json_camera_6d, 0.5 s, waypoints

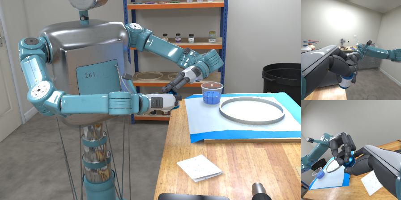R 66 0 1082, 28 0 96, 96 4 -27, 12, tips 17 35 126, 21 78 127, 6 46 64. L 54 -31 1063, -79 60 9, 6 -7 100, 0, tips 25 -40 122, 17 -53 122, 6 -46 68. Camera 660, -4 -93 -37
{"right": {"position": [0.066, 0.000, 1.082], "rotation": [0.039, -0.999, -0.013, 0.961, 0.041, -0.275], "gripper": 0.012, "thumb": [0.017, 0.035, 0.126], "index": [0.021, 0.078, 0.127], "middle": [0.006, 0.046, 0.064]}, "left": {"position": [0.054, -0.031, 1.063], "rotation": [-0.604, -0.796, -0.023, 0.055, -0.070, 0.996], "gripper": 0.000, "thumb": [0.025, -0.040, 0.122], "index": [0.017, -0.053, 0.122], "middle": [0.006, -0.046, 0.068]}}

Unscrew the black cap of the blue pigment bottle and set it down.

{"right": {"position": [0.067, 0.001, 1.082], "rotation": [0.045, -0.999, -0.015, 0.961, 0.048, -0.271], "gripper": 0.036, "thumb": [0.017, 0.008, 0.123], "index": [0.021, 0.078, 0.126], "middle": [0.005, 0.042, 0.064]}, "left": {"position": [0.053, -0.031, 1.062], "rotation": [-0.610, -0.792, -0.019, 0.058, -0.069, 0.996], "gripper": 0.000, "thumb": [0.022, -0.077, 0.099], "index": [0.024, -0.022, 0.102], "middle": [0.006, -0.045, 0.077]}}
